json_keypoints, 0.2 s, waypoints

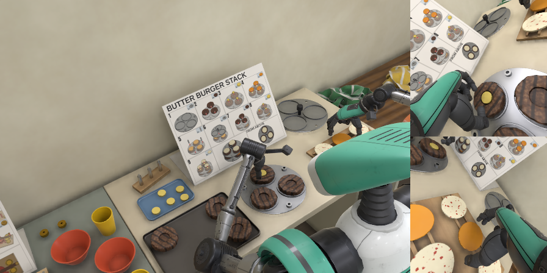R 528 -374 46, 0 -1 -100, 82 57 -1, 80, tips 15 -1 124, 24 94 126, 6 94 125, -10 40 66, -22 39 60. L 550 -18 40, 0 0 -100, -85 52 0, 22, tips 17 -21 106, 17 -73 108, 6 -43 69, -10 -41 60, -22 -40 54. Base. Camera -290 501 1038, 71 -29 -64, -46 -88 -11
{"right": {"points": [528.5, -372.5, 166.1, 487.4, -402.0, 46.4, 569.6, -345.2, 45.8], "thumb": [14.9, -0.7, 124.2], "index": [23.8, 94.4, 125.7], "middle": [5.8, 94.2, 125.3], "ring": [-9.7, 40.2, 66.2], "little": [-21.6, 38.8, 59.6]}, "left": {"points": [550.4, -18.4, 159.5, 532.6, -7.6, 39.5, 568.1, -29.4, 39.5], "thumb": [16.7, -21.1, 106.4], "index": [16.5, -72.6, 107.9], "middle": [6.5, -43.0, 68.9], "ring": [-10.2, -41.0, 59.9], "little": [-21.7, -39.6, 54.1]}, "base": [0.0, 0.0, 0.000]}

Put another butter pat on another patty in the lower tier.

{"right": {"points": [528.4, -371.9, 166.4, 487.2, -401.5, 46.7, 569.6, -344.6, 46.1], "thumb": [15.1, -0.5, 124.3], "index": [23.5, 94.6, 125.6], "middle": [5.8, 94.4, 125.3], "ring": [-9.8, 40.5, 66.4], "little": [-21.4, 38.8, 59.7]}, "left": {"points": [558.1, 25.2, 165.2, 540.7, 37.3, 45.2, 574.9, 12.8, 45.2], "thumb": [16.6, -20.6, 106.4], "index": [16.2, -72.7, 107.8], "middle": [6.5, -43.3, 73.9], "ring": [-10.3, -40.0, 62.2], "little": [-21.3, -38.8, 57.9]}, "base": [-0.1, 0.2, 0.000]}
